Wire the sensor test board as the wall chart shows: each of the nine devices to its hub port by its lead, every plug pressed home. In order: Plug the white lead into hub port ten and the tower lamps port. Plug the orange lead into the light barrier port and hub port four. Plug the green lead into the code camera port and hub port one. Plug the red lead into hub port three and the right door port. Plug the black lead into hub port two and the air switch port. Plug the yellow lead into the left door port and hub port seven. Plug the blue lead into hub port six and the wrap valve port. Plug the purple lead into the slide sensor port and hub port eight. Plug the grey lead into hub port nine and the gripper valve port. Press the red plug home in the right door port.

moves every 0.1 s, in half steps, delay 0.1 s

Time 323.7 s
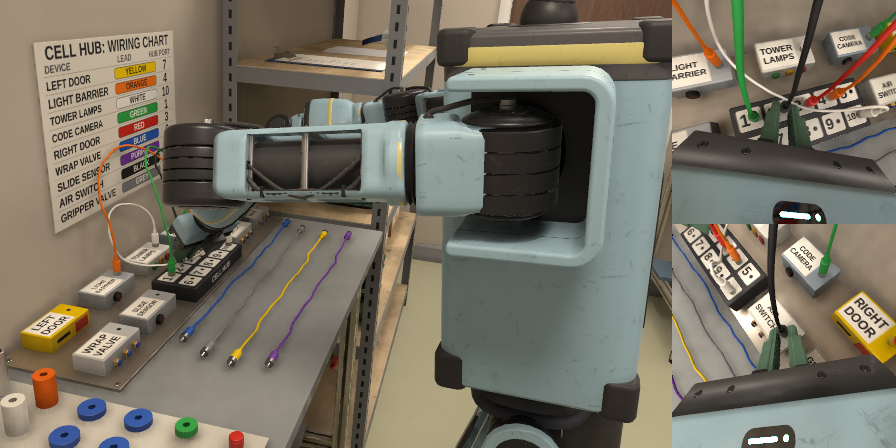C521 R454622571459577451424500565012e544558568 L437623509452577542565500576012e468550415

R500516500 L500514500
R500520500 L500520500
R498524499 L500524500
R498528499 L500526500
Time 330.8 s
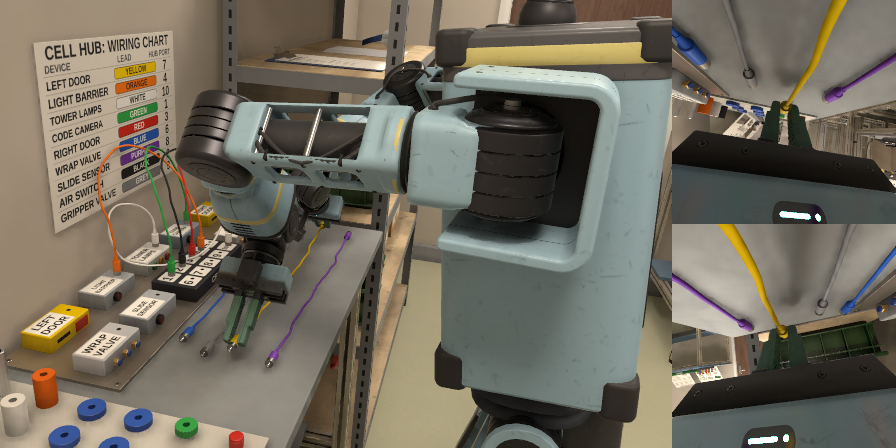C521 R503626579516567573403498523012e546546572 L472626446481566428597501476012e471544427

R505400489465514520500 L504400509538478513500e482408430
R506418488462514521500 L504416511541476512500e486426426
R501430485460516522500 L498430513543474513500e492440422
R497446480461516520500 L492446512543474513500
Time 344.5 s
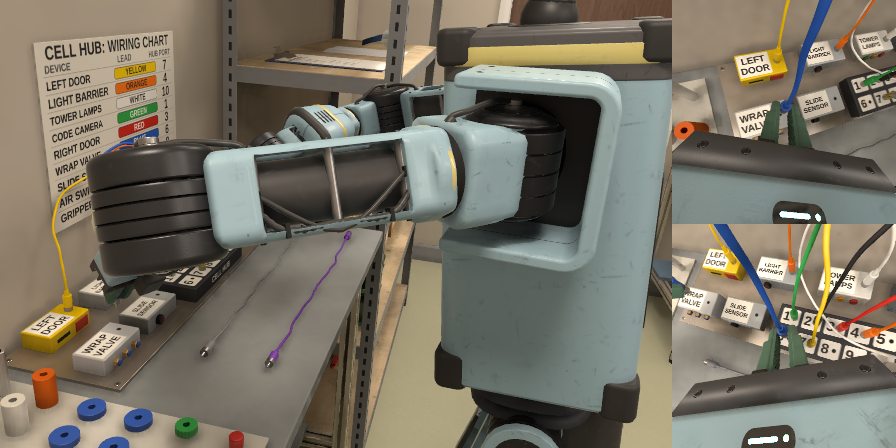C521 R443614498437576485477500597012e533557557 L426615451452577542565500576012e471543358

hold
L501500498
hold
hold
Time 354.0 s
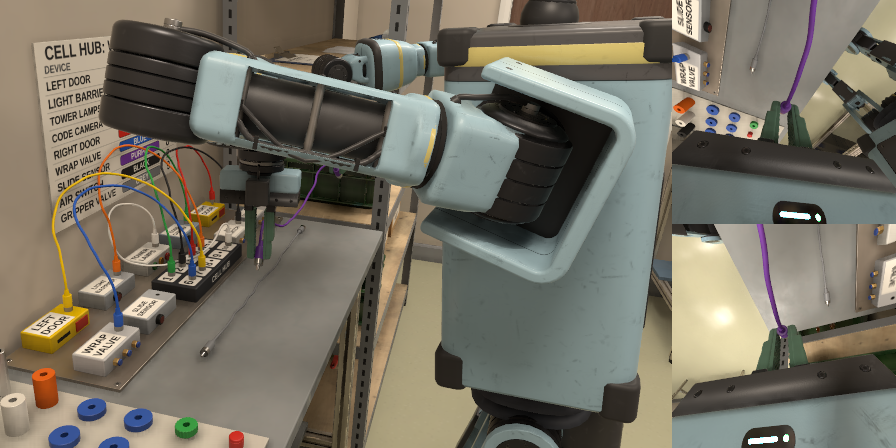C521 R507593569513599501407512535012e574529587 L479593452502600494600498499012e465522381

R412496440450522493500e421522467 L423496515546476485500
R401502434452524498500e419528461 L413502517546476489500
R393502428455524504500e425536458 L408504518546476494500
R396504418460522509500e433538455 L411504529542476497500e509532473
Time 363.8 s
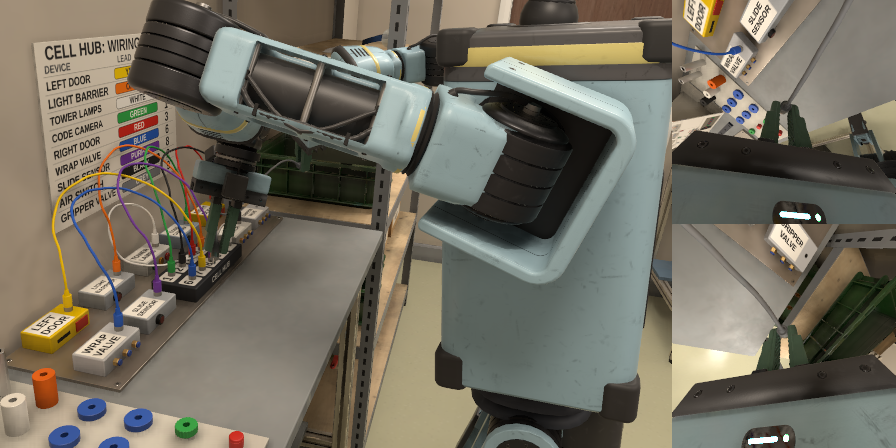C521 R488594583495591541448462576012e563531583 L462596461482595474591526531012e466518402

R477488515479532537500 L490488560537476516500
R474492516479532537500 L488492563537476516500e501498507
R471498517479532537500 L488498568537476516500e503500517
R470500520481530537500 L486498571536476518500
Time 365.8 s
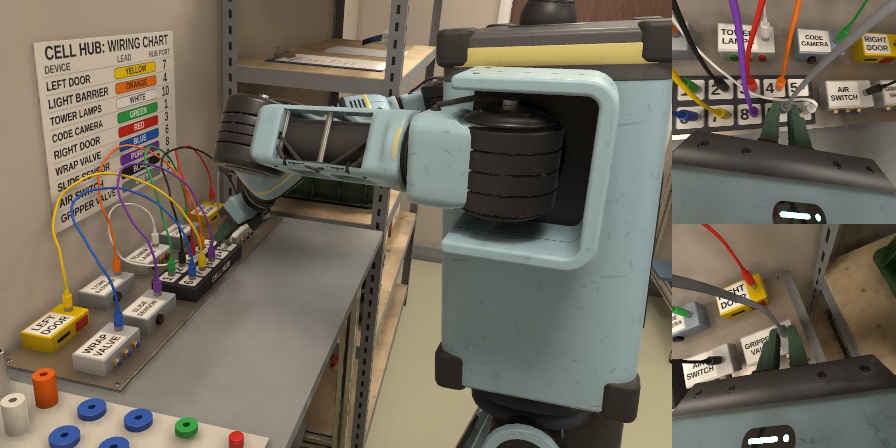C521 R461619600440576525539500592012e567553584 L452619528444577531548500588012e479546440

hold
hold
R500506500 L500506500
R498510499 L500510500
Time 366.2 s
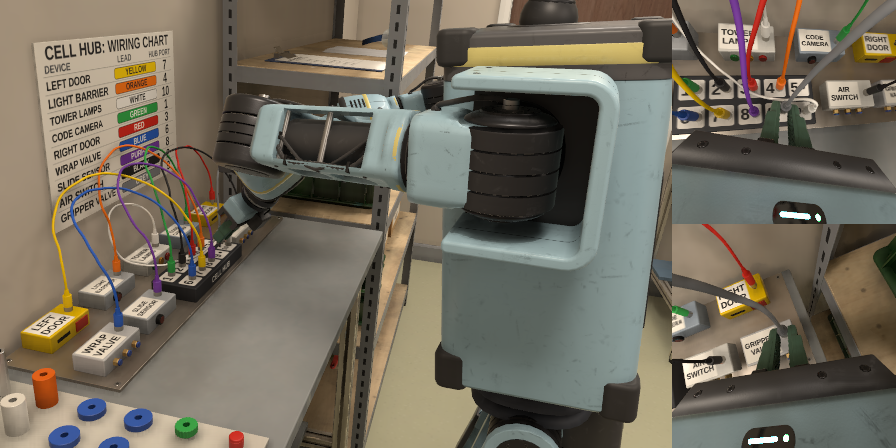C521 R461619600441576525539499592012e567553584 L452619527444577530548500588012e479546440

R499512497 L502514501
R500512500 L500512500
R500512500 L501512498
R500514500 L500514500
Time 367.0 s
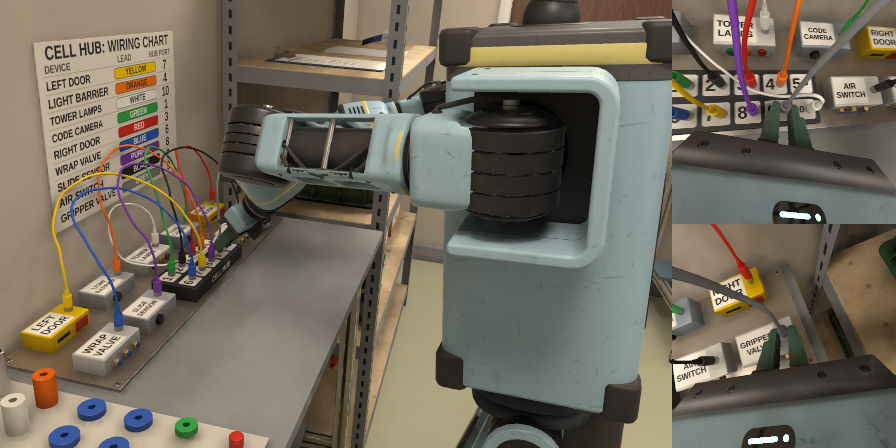C521 R461623600440576526539499592012e566555583 L452624528443576531548500588012e480549441

L500522500
hold
hold
hold
hold
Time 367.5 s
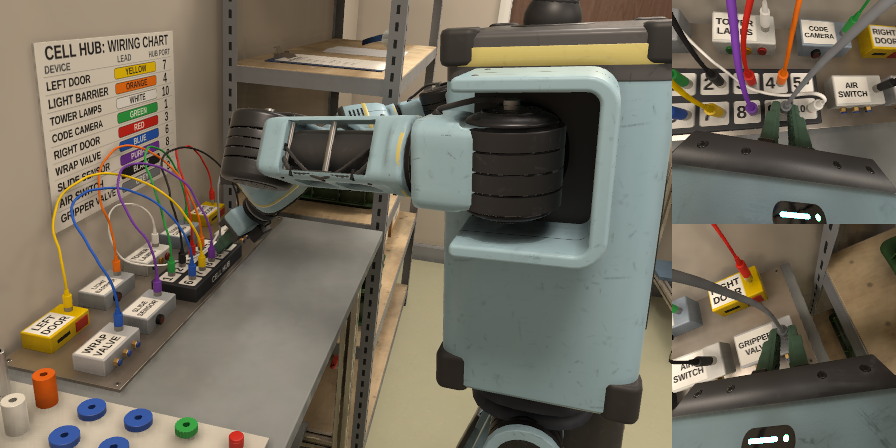C521 R461624600439575526539499592012e566556582 L452625528443576531548500588012e480550441

R500510500499500497500 L500508500499500497500
R500502500501500498500 L500500500500500500500
R500500500
R500502500498500499514 L500500500500500500515
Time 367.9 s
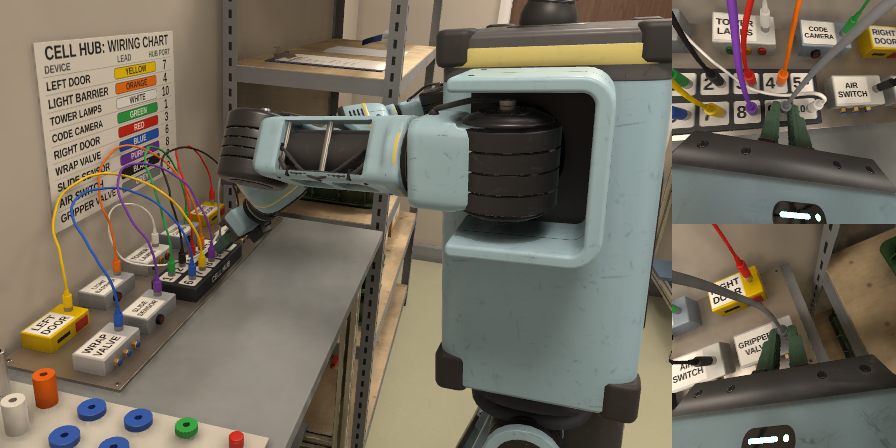C521 R461624600440575526539499592012e566556583 L452625528442575531548500588012e480550441

R500502500500500500508 L500500500500500500508
R500502500500500500500
hold
R503496499 L503496499
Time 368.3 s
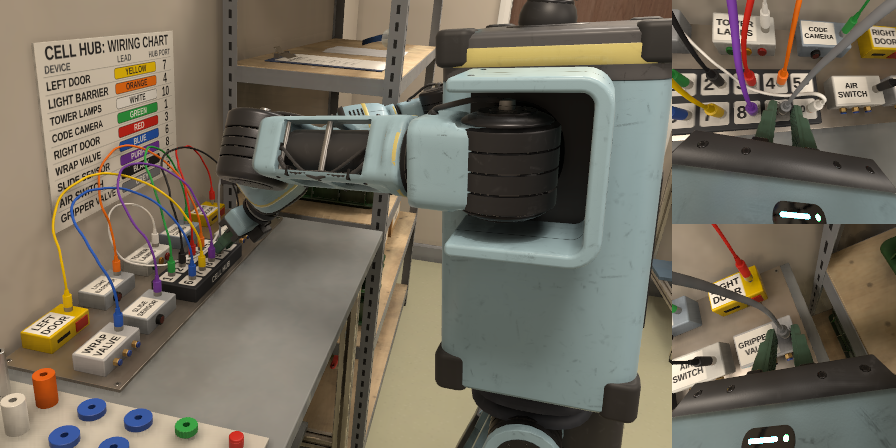C521 R461624600439575526539499592020e566556583 L452625528442575531548500588020e480550440

R514476494 L514476494e494474495
R525446490 L524446488e485452486
R536414487 L535416484e481436479
R544400484501500498510 L543398481499500497510e482430478
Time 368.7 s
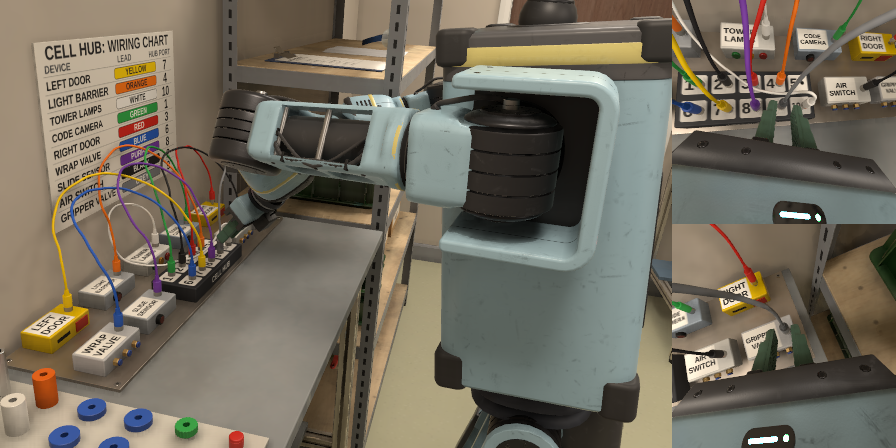C521 R465616598439575526539499592020e570553585 L456616526442575532548500588020e478544439

R550392485 L549392482e490426479
R557398484 L556398481e496430485
R573408483 L573408481e502436492
R586428481 L584426480e507448499
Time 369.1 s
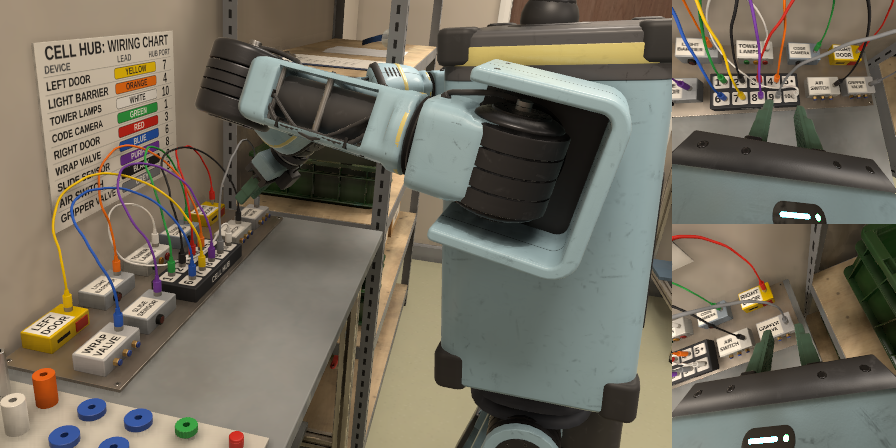C521 R476592595439575527539499592030e583543590 L467593521443576532548499588030e475529434

R579452482 L579450482e510464507
R563474487 L564474488e511480510
R533496492 L533496492
L510498498
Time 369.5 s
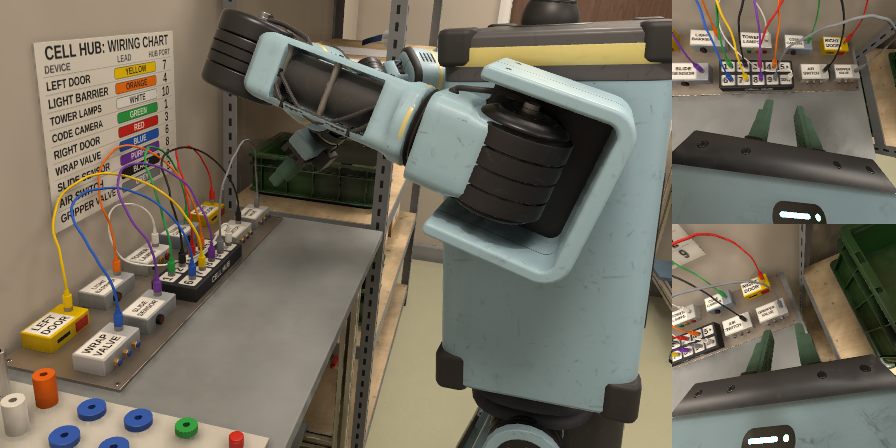C521 R492583591439575527539499592030e599539591 L482584517443576532548499588030e477520435

L500504500500500500500
hold
R502500501
hold
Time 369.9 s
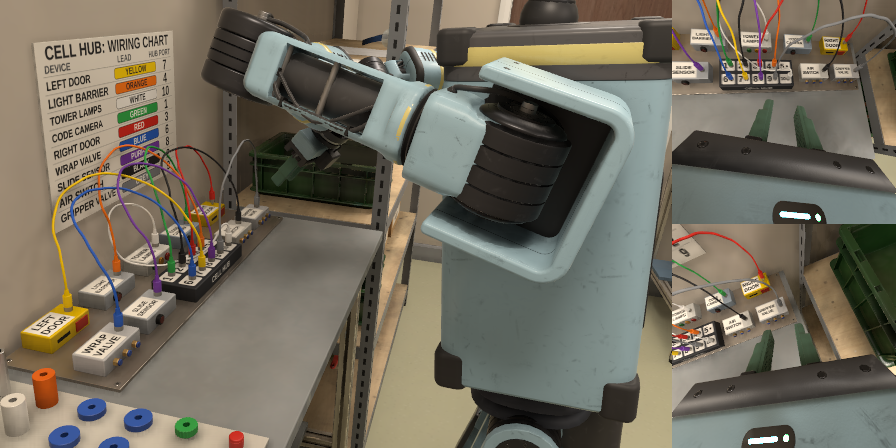C521 R492583591440575526539499592030e600538591 L483584517443576532548500588030e477520435

hold
R470498503500500500494
R437492504500502500500
R411486509499504497500
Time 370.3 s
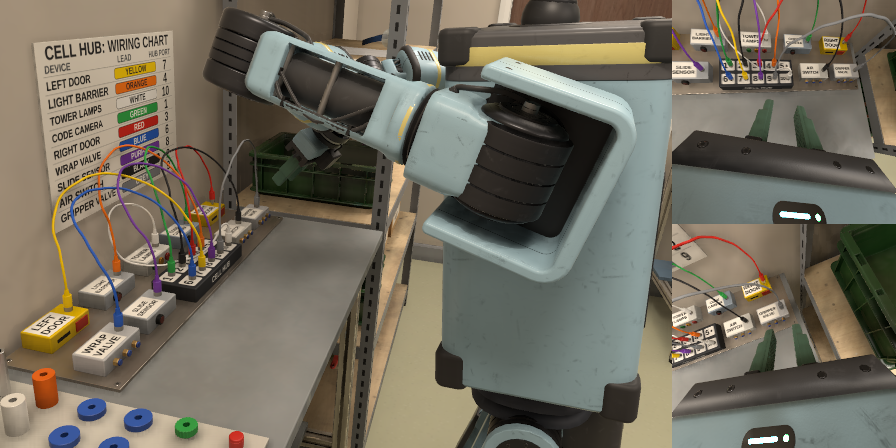C521 R488582591440575526539499592024e598538591 L483584517443576532548500588030e477520435

R394482511499506497500e395490485
R387486510500506500500e388490477
R388492508500506500500e390496469
R393512508500508500500e391506458
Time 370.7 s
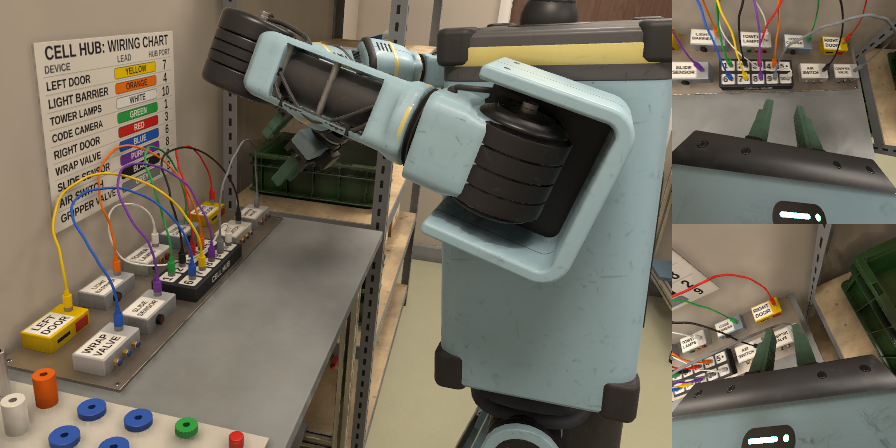C521 R465579594442576528543499590024e576537588 L483584517443576532548500588030e477520435

R395532508500510500500e395514451
R416564507e414528452
R437594504500504500500e432544457
R460600504e455548464
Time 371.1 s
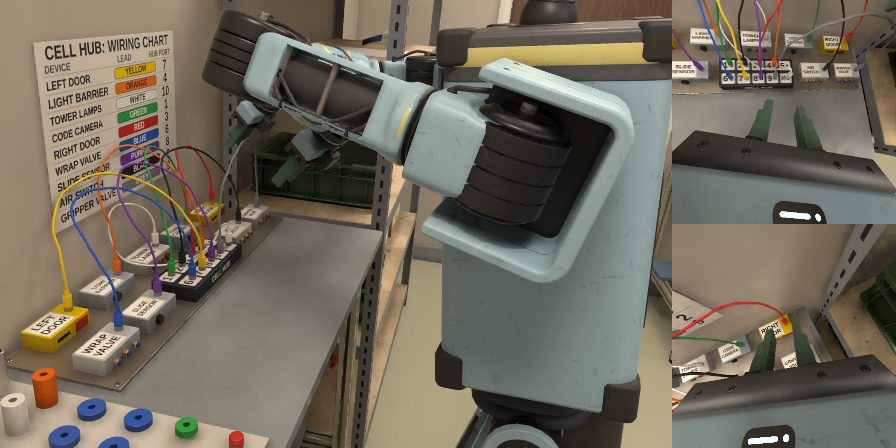C521 R445590596444577531547499588024e554540579 L483584517443576532548500588030e477520436

R479608503e471552469
R492594503
R497568501
R500536500
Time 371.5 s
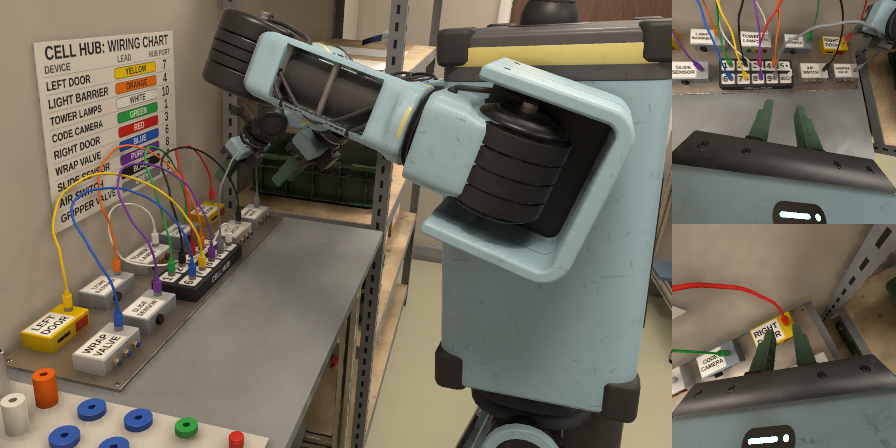C521 R440609596444577531548499588024e546551572 L483584517443576532548500588030e477520435

R500514500
hold
hold
hold
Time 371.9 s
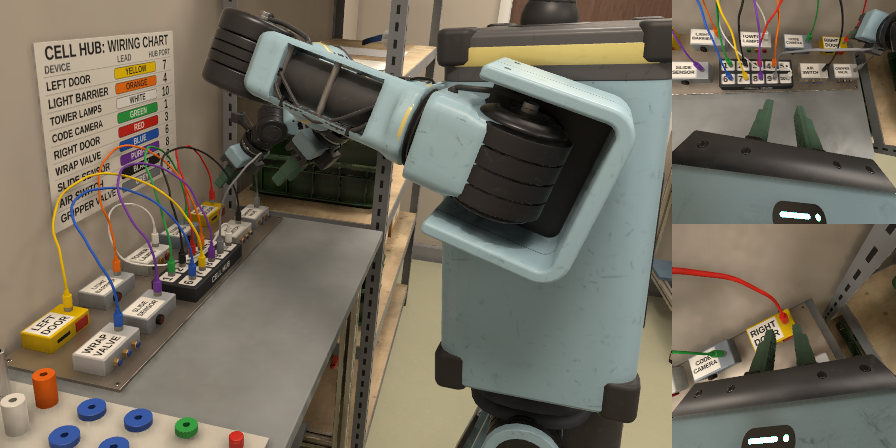C521 R440612596444576531548499588024e546553571 L483584517443576532548500588030e477520435

hold
hold
R490522506
R478542513
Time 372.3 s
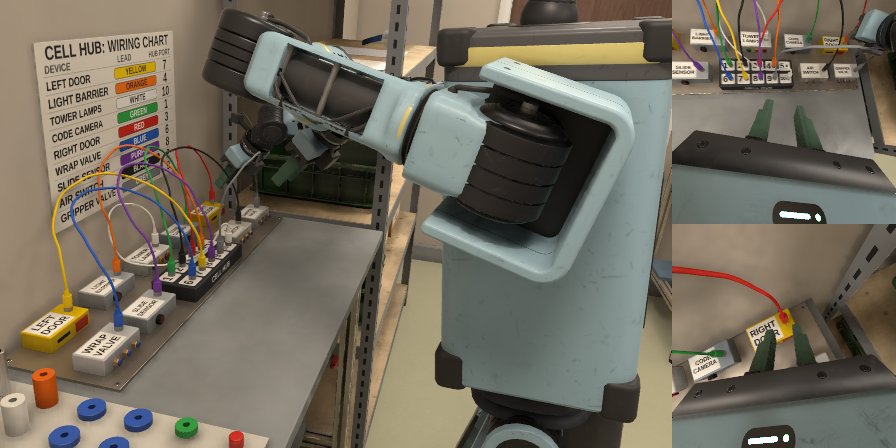C521 R440613597444576531548499588024e546553571 L483584517443576532548500588030e477520435

R474544512
R477530511
R481522511
R487518507
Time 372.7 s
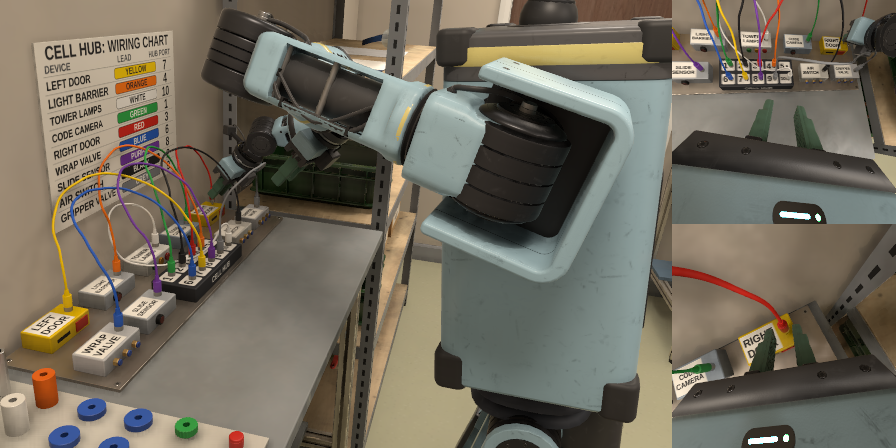C521 R435621600444577531548499588024e538558563 L483584517443576532548500588030e477520435

R494510504
R497504501
hold
R500500500500500500476
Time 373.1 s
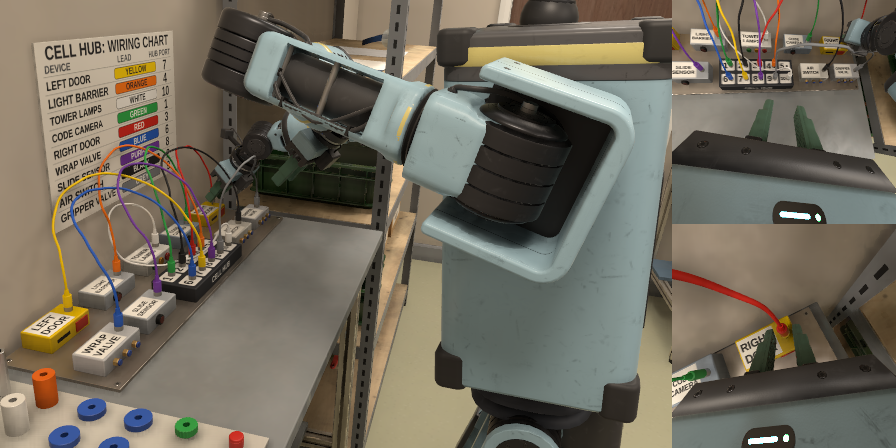C521 R434623600444576531548499588024e534560557 L483584517443576532548500588030e477520435

hold
hold
hold
hold
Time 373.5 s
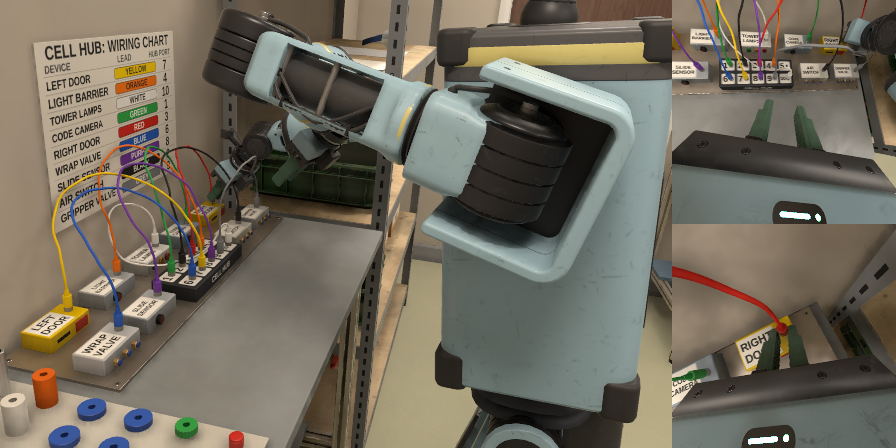C521 R434623600444577531548499588012e534560557 L483584517443576532548500588030e477520435

hold
R500506500
R500512500
R500516500
R500522500
R500526500
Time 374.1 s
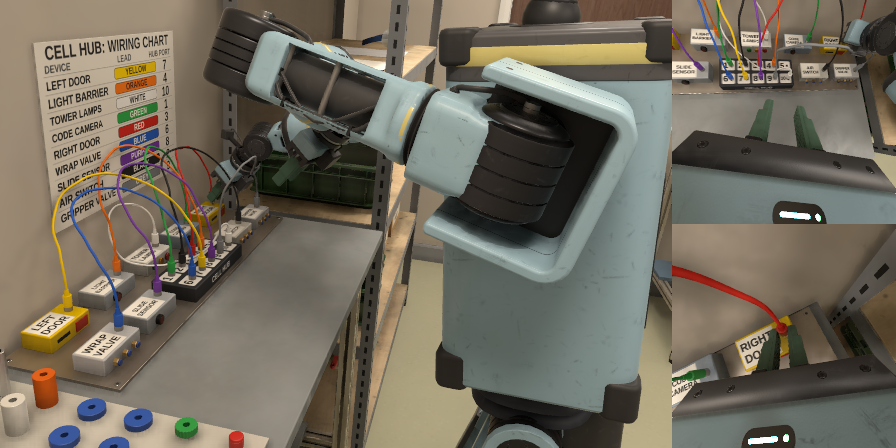C521 R434623600443576532548499588012e534560556 L483584517443576532548499588030e477520435

R501528498
R500524500
hold
hold
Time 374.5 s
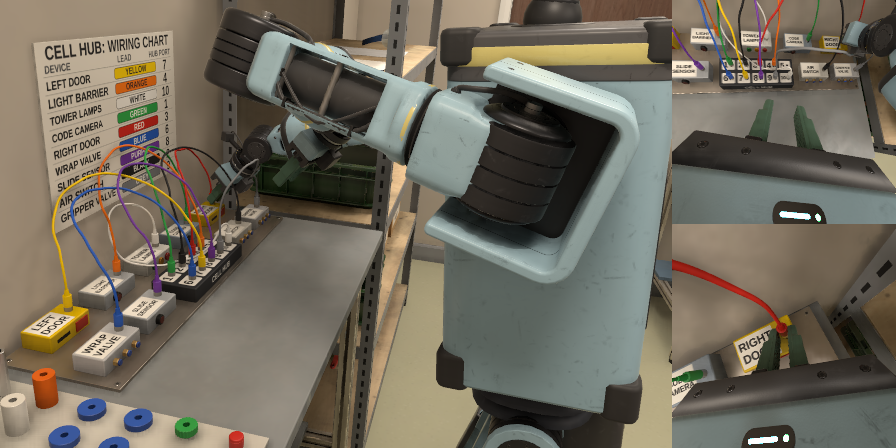C521 R434624600443575532548499588012e533561554 L483584517443576532548499588030e477520435

hold
R503524499
R505524498
R505526498
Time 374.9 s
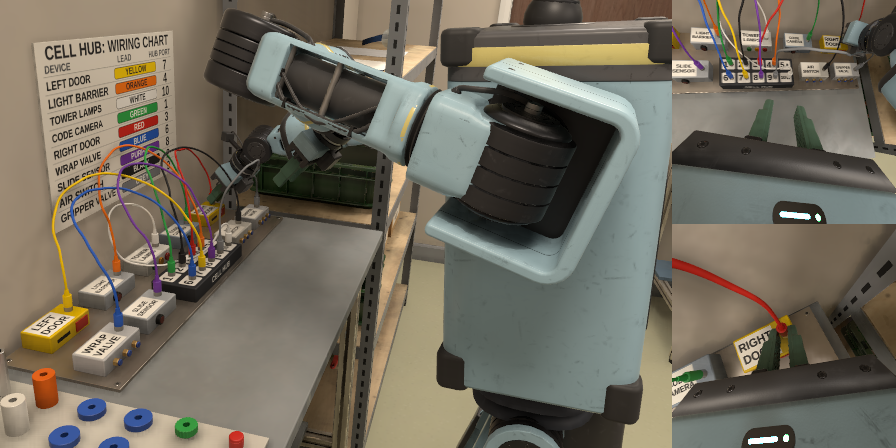C521 R434624600443575532548499588012e533561554 L483584517443576532548499588030e477521435

R505528498
hold
hold
hold
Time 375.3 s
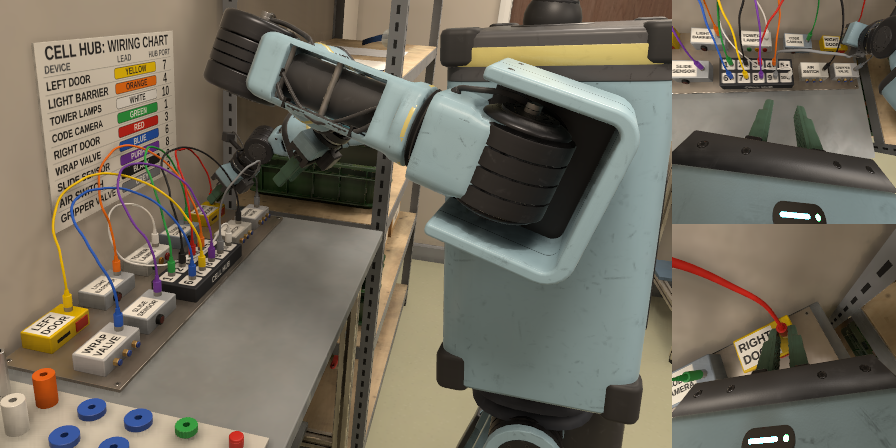C521 R434624600442575532548499588012e534562555 L483584517443576532548499588030e477520435

hold
R508528497500500496500
R509528496501500498500
R509530496
hold
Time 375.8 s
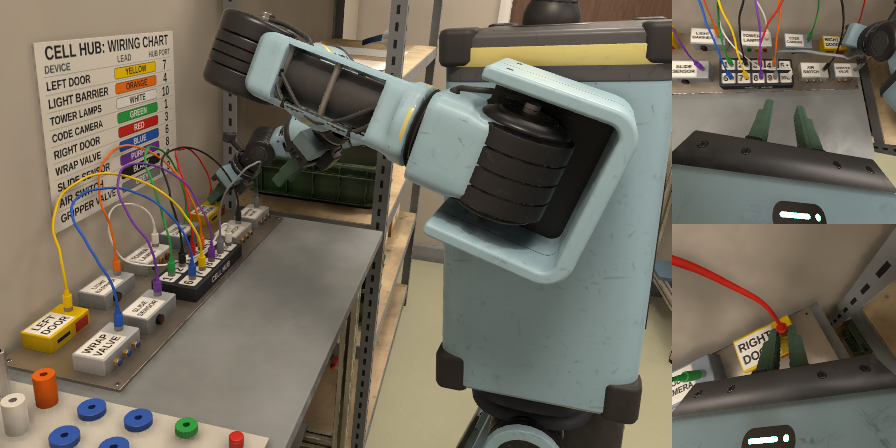C521 R434624600441573534548498588012e536562558 L483584517443576532548499588030e477520435

hold
hold
hold
hold
R505516498496500491500
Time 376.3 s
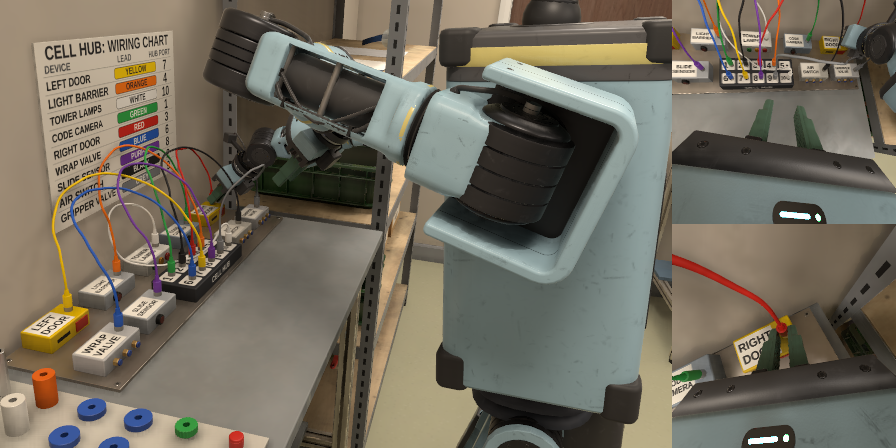C521 R434624600440573534548499588012e536562558 L483584517443576532548499588030e477520435

R500502500494500490500
R500492500
R500484500497500496500
R500478500
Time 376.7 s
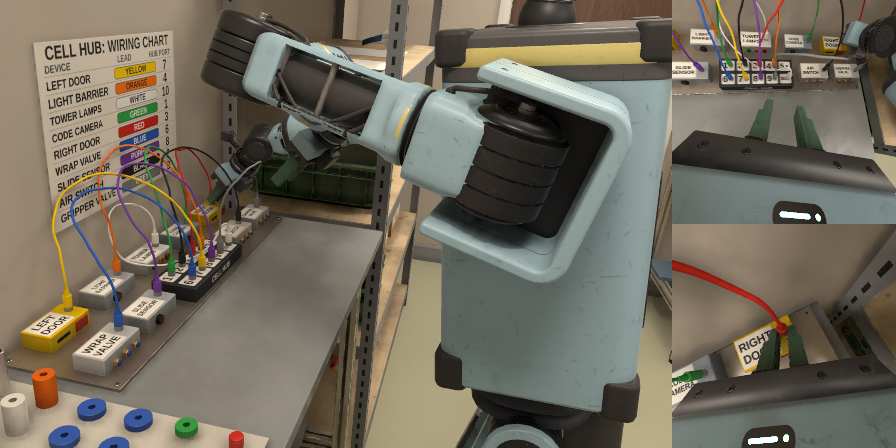C521 R434624600444576531548499588012e535561558 L482584518443576532548500588030e477520436

R500472500
R503476499
R505500498
R502506501
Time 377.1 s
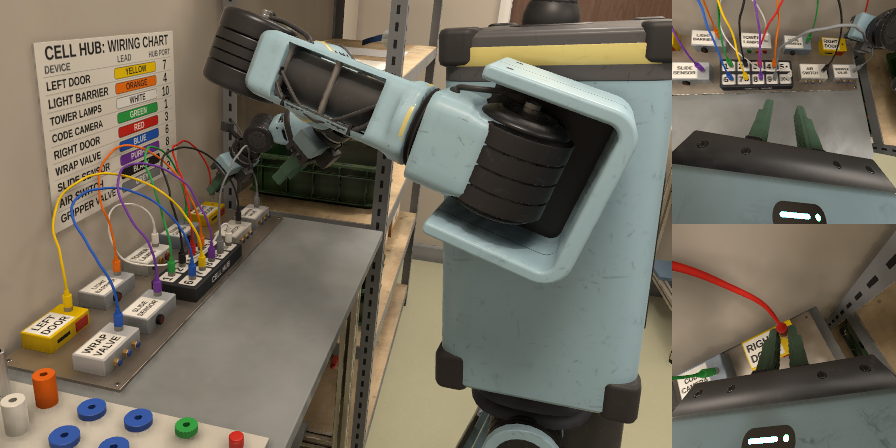C521 R434618600443576531548499588012e536558559 L483583517443575532548500588030e477520435

hold
hold
hold
hold
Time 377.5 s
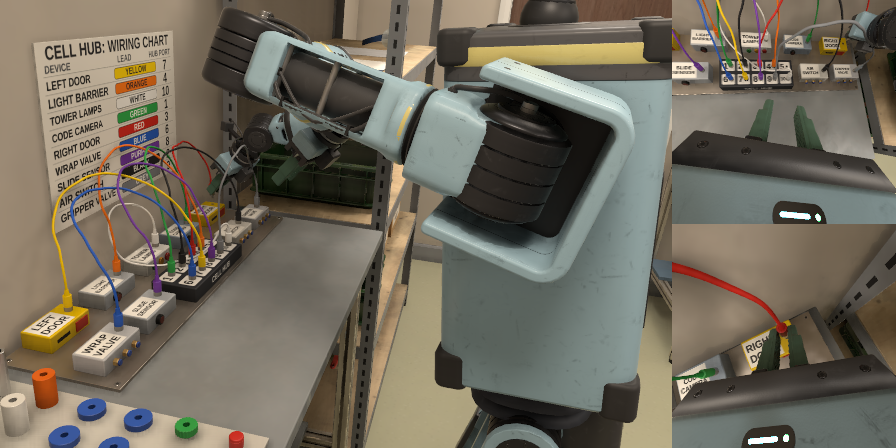C521 R434618600443576531548499588012e536558560 L483583517443575532548500588030e477520435

hold
R501508498
R501508498
hold
